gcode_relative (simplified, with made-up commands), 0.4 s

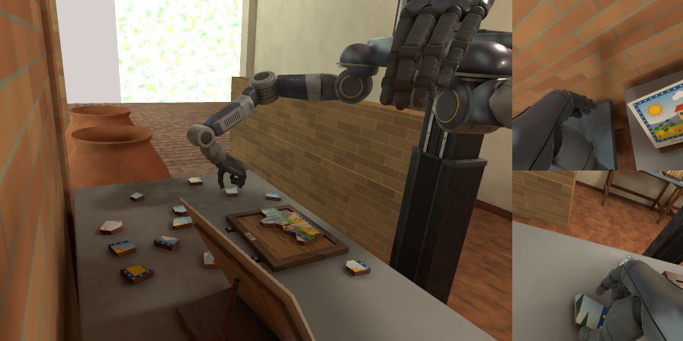R 416 -361 36, -3 -31 -95, -100 8 0, 32, tips 15 14 124, 15 78 125, 6 44 74, -10 40 66, -21 39 60. L 402 410 443, 0 0 -100, -87 -50 0, 96, tips 15 12 123, 21 -106 124, 4 -106 125, -13 -107 122, -28 -104 102. Base. Camera 696 745 475, -30 -90 -32, -95 30 6

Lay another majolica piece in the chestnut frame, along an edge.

T1 G91 G1 X-0.1 Y0.4 Z-15.1 A0.0 B0.0 C0.0 S23.1
T1 M100 (thumb) 0.0 5.3 0.0
T1 M100 (index) 0.2 -8.0 0.1
